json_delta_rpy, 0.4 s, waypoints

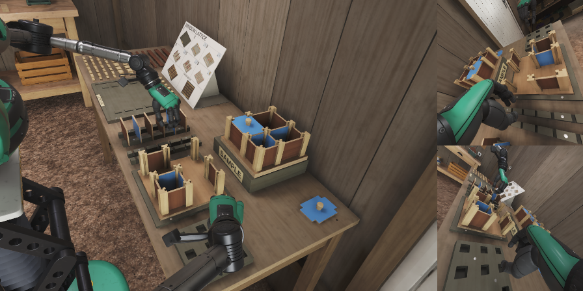R 442 -253 112, 18 30 -94, 46 82 35, 19, tips 15 23 125, 15 71 125, 6 43 74, -10 41 66, -21 39 59. L 477 177 124, 0 -2 -100, -53 85 -1, 18, tips 15 -31 124, 24 -63 125, 6 -64 125, -10 -40 66, -22 -39 60. Base. Camera 190 -638 703, 42 67 -61, 87 -48 6

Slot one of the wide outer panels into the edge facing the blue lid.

{"right": {"position": {"x": 0.0, "y": -0.2, "z": 0.0}, "grip": 0.21, "thumb": {"thumb_x": 0.1, "thumb_y": 0.1, "thumb_z": 0.0}, "index": {"index_x": -0.1, "index_y": 0.1, "index_z": 0.3}, "middle": {"middle_x": -0.2, "middle_y": 0.1, "middle_z": 0.3}, "little": {"little_x": -0.4, "little_y": 0.0, "little_z": -0.5}}, "left": {"position": {"x": 56.7, "y": 65.9, "z": -7.1}, "rotation": {"roll": 0.8, "pitch": 0.2, "yaw": 28.5}, "grip": 0.19, "thumb": {"thumb_x": -0.2, "thumb_y": 0.0, "thumb_z": -0.1}, "index": {"index_x": -0.1, "index_y": -0.4, "index_z": 0.0}, "middle": {"middle_x": 0.0, "middle_y": 0.1, "middle_z": 0.0}, "ring": {"ring_x": 0.0, "ring_y": 0.0, "ring_z": -0.1}, "little": {"little_x": 0.2, "little_y": 0.0, "little_z": 0.1}}}
